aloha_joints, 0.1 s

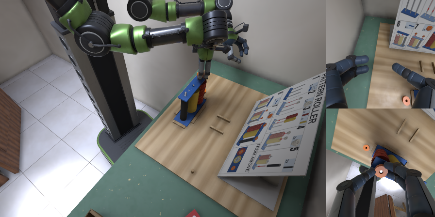R joints -45 24 75 40 -97 95, 403 205 186, 1 -1 -100, 72 -69 1, 19, tips 0 -19 143, 12 15 145, -12 19 146. L joints 48 -12 105 57 -86 39, 457 418 171, 68 18 -71, 25 -97 0, 46, tips 0 32 129, 12 -31 131, -12 -31 131. Torso joints 834. Base. Camera 737 -283 687, -48 40 -78, 67 74 -4
[0.831, -0.208, 1.830, 0.991, -1.493, 0.684, 0.37, 0.000, 0.032, 0.129, 0.012, -0.031, 0.131, -0.012, -0.031, 0.131, -0.793, 0.412, 1.308, 0.695, -1.696, 1.654, 0.15, 0.000, -0.019, 0.143, 0.012, 0.015, 0.145, -0.012, 0.019, 0.146, 0.834, 0.000, 0.000, 0.000]

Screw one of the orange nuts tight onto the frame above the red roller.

[0.831, -0.208, 1.829, 0.991, -1.493, 0.683, 0.36, 0.000, 0.032, 0.129, 0.012, -0.032, 0.131, -0.012, -0.031, 0.131, -0.814, 0.293, 1.482, 0.568, -1.362, 2.176, 0.03, 0.000, 0.002, 0.134, 0.012, 0.000, 0.139, -0.012, -0.001, 0.139, 0.834, 0.000, 0.000, 0.000]
